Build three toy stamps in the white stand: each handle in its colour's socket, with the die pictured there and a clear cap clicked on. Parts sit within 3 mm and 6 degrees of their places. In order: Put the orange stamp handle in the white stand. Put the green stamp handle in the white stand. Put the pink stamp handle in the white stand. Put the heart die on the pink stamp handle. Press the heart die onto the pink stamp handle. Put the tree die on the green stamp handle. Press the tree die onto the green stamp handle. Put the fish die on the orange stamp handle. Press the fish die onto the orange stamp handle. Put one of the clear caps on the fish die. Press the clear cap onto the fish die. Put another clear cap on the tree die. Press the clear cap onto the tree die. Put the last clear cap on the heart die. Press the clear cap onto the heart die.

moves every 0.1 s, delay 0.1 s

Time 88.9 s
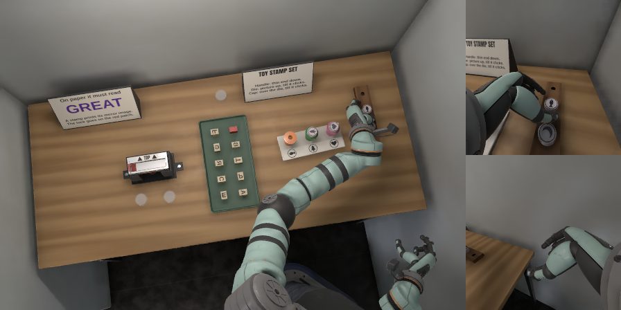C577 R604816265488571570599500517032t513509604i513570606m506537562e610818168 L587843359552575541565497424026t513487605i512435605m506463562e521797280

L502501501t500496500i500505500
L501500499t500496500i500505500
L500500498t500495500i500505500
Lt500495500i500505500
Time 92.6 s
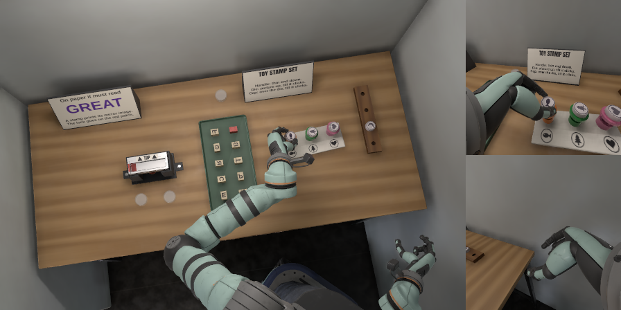C577 R604816265488571570599500517032t513509604i512570606m506537562e610818168 L532832337554573541565495424013t513479605i513443606m505463556e464801257

L500504498
L500503498
L500501499
hold
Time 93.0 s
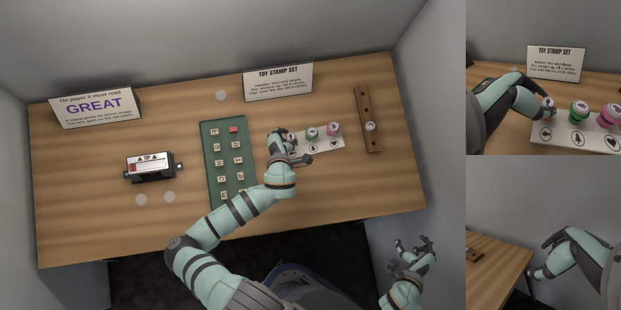C577 R604816265488571570599500517032t513509604i512570606m506537562e610818168 L532834337554573541565495424013t513479605i513443606m505463556e464801256

hold
L501498499t500496499i500504499
L501497499t500499500i500501500
Lt500501500i500499500
Lt500501500i500499500
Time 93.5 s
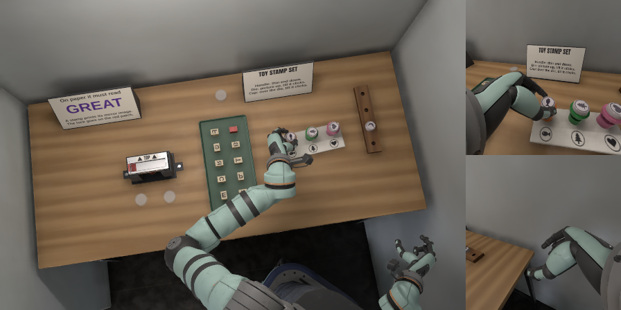C577 R604816265488571570599500517032t513509604i512570606m506537562e610818168 L532834337554573541565495424015t513480605i513442606m505463556e464801256

Lt500502500i500498500
Lt500503500i500498500
L500497499t500505500i500494500m500500501
L500495498t500503500i500496500m500500502e497496503
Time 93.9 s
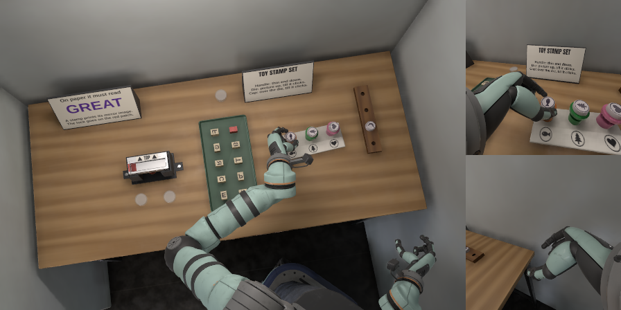C577 R604816265488571570599500517032t513509604i513570606m506537562e610818168 L532833337554573541565495424019t513483605i513439606m505463556e464801256

L503490495m500500504e498497502
L506487493m500500504
L508492489m500500504
L509500487m500500502
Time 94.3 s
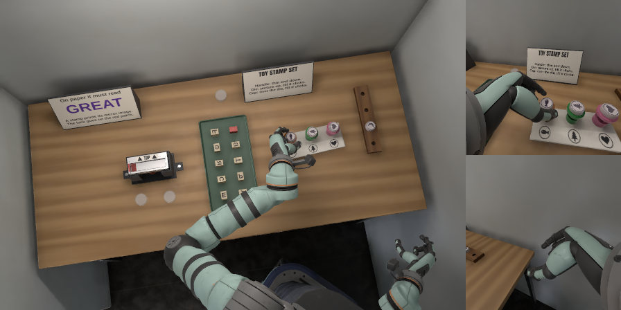C577 R604816265488571570599500517032t513509604i512570606m506537562e610818168 L534830334554573541565495424022t513485605i513437606m505464561e465801256

L506506490
L502509495m500500501
L499512497
L499515498i498500499
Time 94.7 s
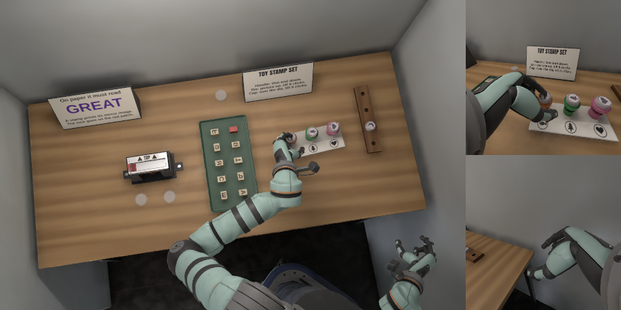C577 R604816265488571570599500517032t513509604i512570606m506537562e610818168 L535832332554572543565497424022t513485605i515437606m505464562e465803254

L500514499
hold
Li495501500
Li494502500
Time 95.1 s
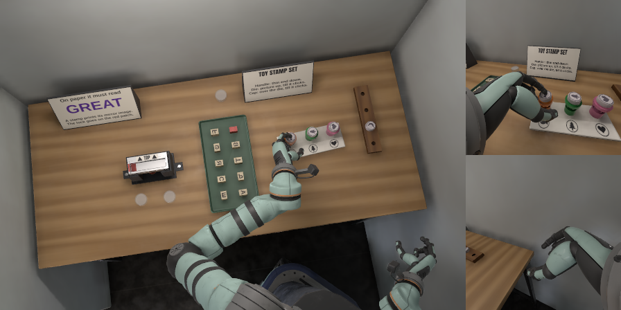C577 R604816265488571570599500517032t513509604i512570606m506537562e610818168 L535833332554572544565498424023t513485605i517436605m505464562e465803253

L501504501
L501497501i493502501e498497505
L498488499
L493482495i496503500
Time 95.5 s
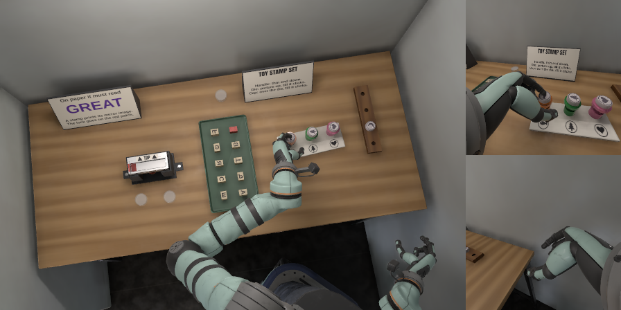C577 R604817265488571570599500517032t513509604i512570606m506537562e610818168 L535831332554573542565496424022t513485605i511436606m505464562e465802254

L491481492i500502500
L492484492i501501500
L496491494
hold
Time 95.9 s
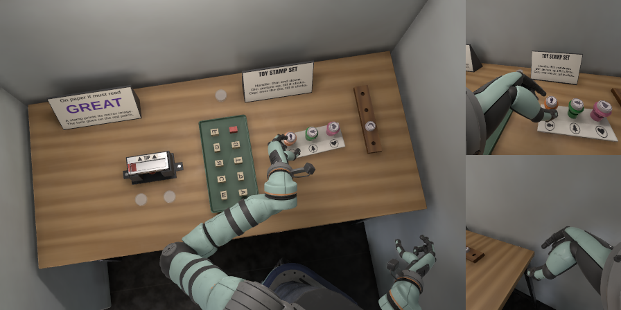C577 R604816265488571570599500517032t513509604i512570606m506537562e610818168 L531825329554573541565495424022t513485605i512437606m505464562e461801252

hold
Li500500499
hold
hold
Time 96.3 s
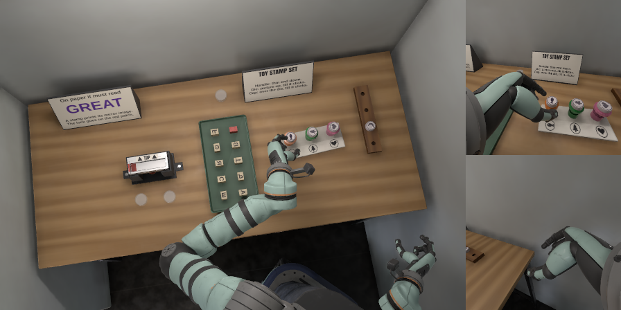C577 R604816266488571570599500517032t513509604i512570606m506537562e610818168 L531825329554573541565495424022t513485605i512437605m505464562e462801252

B500501505
B498504518
B496508536
B494511550
